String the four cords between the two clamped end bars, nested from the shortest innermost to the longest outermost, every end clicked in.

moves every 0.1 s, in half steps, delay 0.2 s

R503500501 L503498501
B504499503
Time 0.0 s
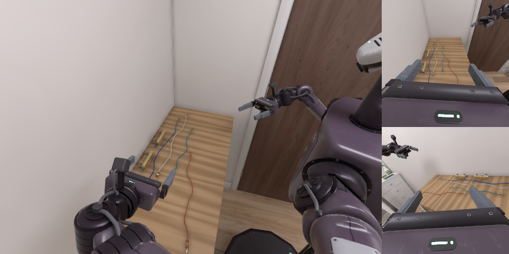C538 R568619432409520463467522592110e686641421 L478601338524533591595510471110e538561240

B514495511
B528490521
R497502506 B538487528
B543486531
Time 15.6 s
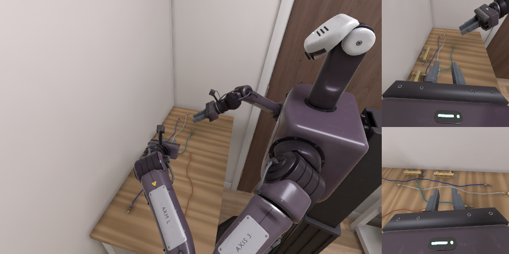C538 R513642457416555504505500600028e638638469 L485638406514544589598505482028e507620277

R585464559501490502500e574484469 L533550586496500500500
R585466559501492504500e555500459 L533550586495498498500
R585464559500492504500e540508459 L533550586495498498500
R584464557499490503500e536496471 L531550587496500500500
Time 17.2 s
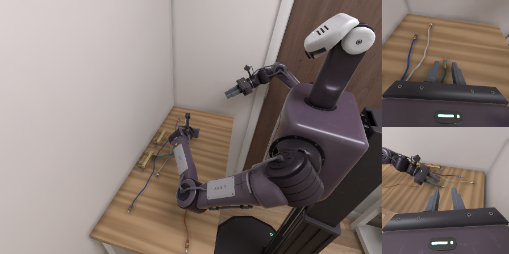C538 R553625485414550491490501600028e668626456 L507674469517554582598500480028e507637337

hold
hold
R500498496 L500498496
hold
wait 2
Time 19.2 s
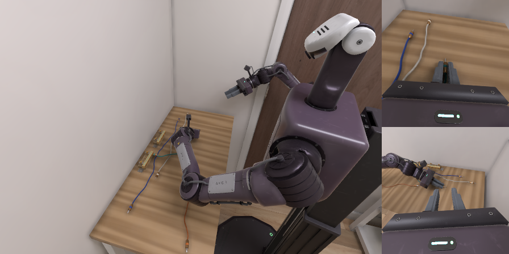C538 R553625485414550491490501600028e668626456 L509680475517554583598500480010e510637343

hold
L501478497
L500456496
L492444490500490500500
L486448482500478500500
L482466475500470500500
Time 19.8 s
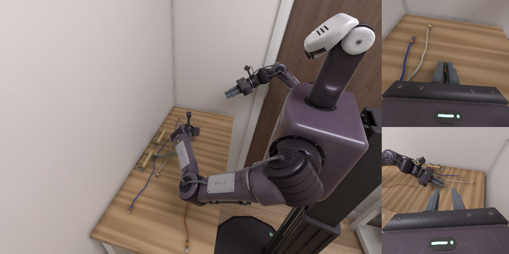C538 R553625485414550491490501600028e668626456 L508673474514554583599500483010e508636341

L478486472500466500500
L478498470500464500500
L478498470500464500500
L476498471500464500500e515522479
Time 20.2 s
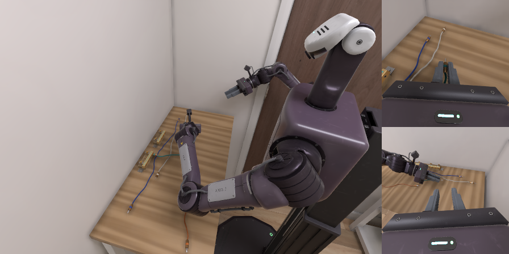C538 R553625485414550491490501600028e668626456 L503668468494555584600500507010e509640334

L478496470500464500500
L478498470499464503500
L478498470499464503500
L478498470500464500500
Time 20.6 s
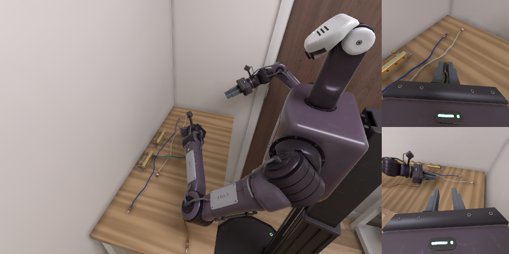C538 R553625485414550491490501600028e668626456 L498668462471555578594500534010e512643329

L475496469500464500500
L475496469500464500500
L478496470500462500500
L480498469500464500500
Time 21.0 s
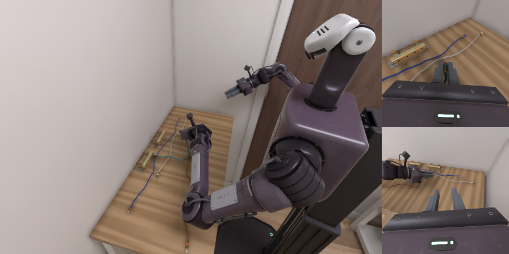C538 R553625485414550491490501600028e668626456 L493668456451555568581500558010e511643328

L478496470500464500500
L477498468500464500500
L477498468498464501500
L478496470498464501500
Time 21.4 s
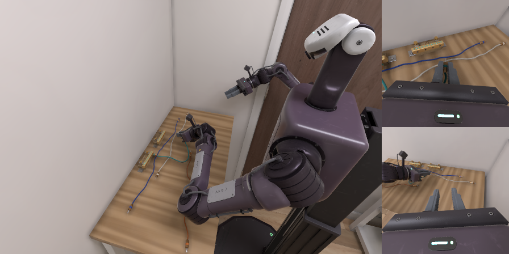C538 R553625485414550491490501600028e668626456 L488668450435555552562500578010e508639332

L478496470500464500500
L478498470500464500500
L474502471500466500500
L463516482500474500500
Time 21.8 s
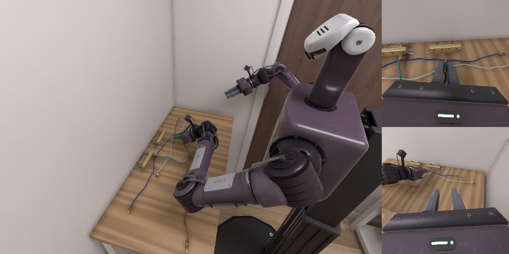C538 R553625485414550491490501600028e668626456 L482668443423556532538500592010e505633339

L453532495500484500500
L456534504
L469526503
L485514499500500500500
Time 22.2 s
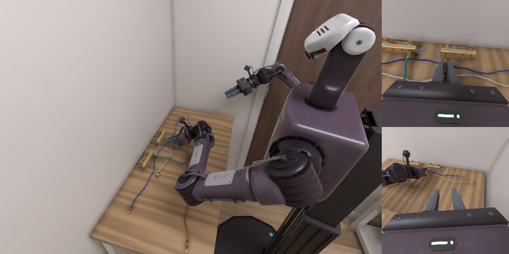C538 R553625485414550491490501600028e668626456 L473673442420556521525500597010e507634342

hold
L502498499
hold
L499498498
L497496499e508506503
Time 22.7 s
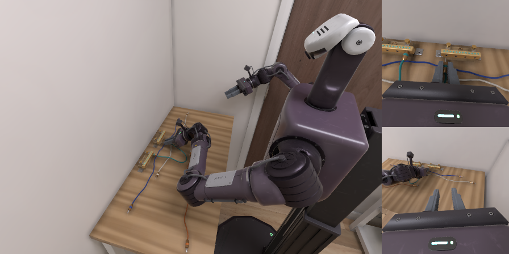C538 R553625485414550491490501600028e668626456 L471675443420556521525500597010e508634343

L494496500501502502500
L492496501
L489498500502500499500
L489498500509500496500
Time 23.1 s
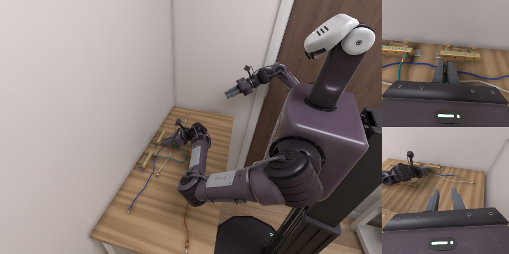C538 R553625485414550491490501600028e668626456 L470675443419555522526500596010e508635343

L493500498518500495500
L493496498524500495500
L491496499526500494500
L487496501526500494500
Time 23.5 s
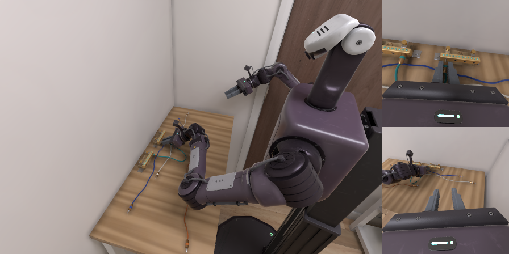C538 R553625485414550491490501600028e668626456 L468675443422555528526488596010e509637339

L485496501520500497500
L490496502499500503500
L490496502478500509500
L490496502468500510500
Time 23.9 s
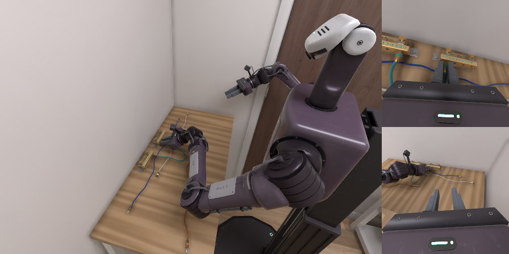C538 R553625485414550491490501600028e668626456 L467675444423555534526478594010e510640337

L490496502466500513500
L490496502468500512500
L488496502468502510500
L488496502468502510500
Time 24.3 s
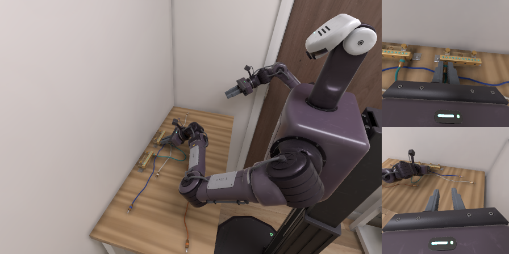C538 R553625485414550491490501600028e668626456 L467675444419556519526504597010e509635345

L488496502472502511500
L487496501496500506500
L485496501521502498500
L485496501534502493500
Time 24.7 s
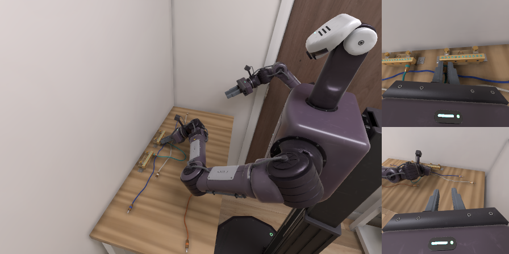C538 R553625485414550491490501600028e668626456 L467675444417555509525522594010e510632350

L485496499534500493500
L485496501522500496500e505514485
hold
hold
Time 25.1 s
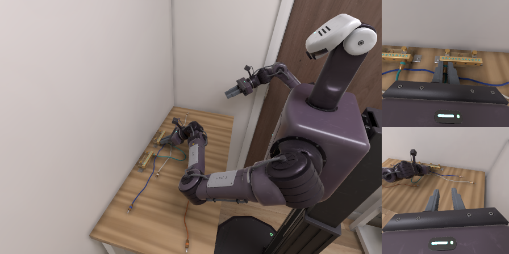C538 R553625485414550491490501600028e668626456 L466675444420556522526501596010e509636344

L492496501501500504500
hold
hold
L497496499
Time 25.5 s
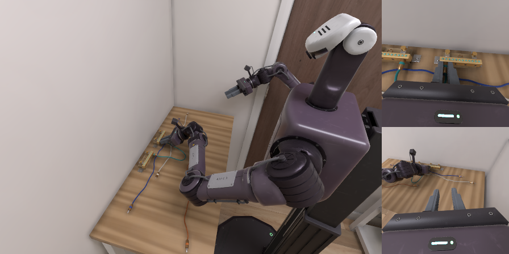C538 R553625485414550491490501600028e668626456 L466675444420556521526500597010e509636344

L503498497501500502510
L503498497501500502507
hold
hold
hold
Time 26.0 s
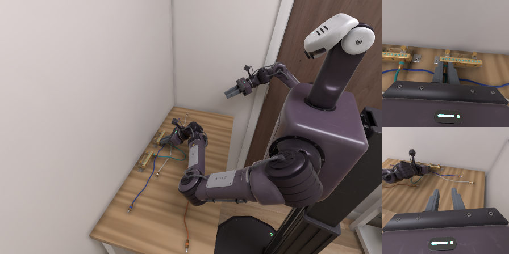C538 R553625485414550491490501600028e668626456 L466675444419555522526500597010e509635344

L503498497
hold
hold
hold
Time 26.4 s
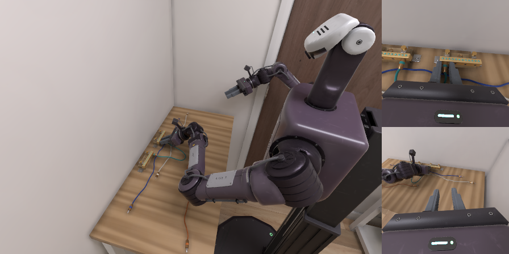C538 R553625485414550491490501600028e668626456 L466675444419555522526500597017e509635344

R494504474500494500500 L505474496
R484510448500486500500 L510450492500502500511
R477516423502480499500 L510434470500506500500
R472520406502476499500 L510430447500510500500
R468522395502474499500 L506440422500516500500
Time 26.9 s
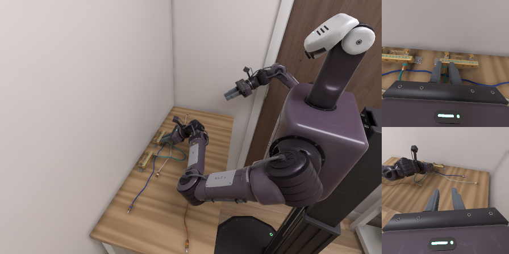C538 R551627478415550485483501599028e667626456 L468668443420555523527500596017e505633340

R467524393500472500500 L503458407501520502500
R470524394499472498500e489480532 L500466399503522501500
R470524396501474497500e484472541 L500464401503522501500
R471522404502476499500e477468545 L503466407501520502500
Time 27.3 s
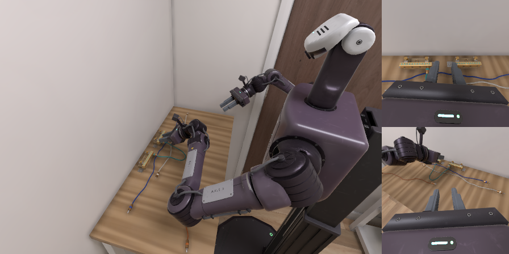C538 R543632455420551469464500593028e665624460 L469657426423554533540500592028e502634315

R474520409500476500500 L501468414501518502500
R478518421500478500500 L500472423501516502500e589550420
R480514433500482500500 L500476434501514502500e588544445
R481512439500484500500 L498478441501514502500e581538466
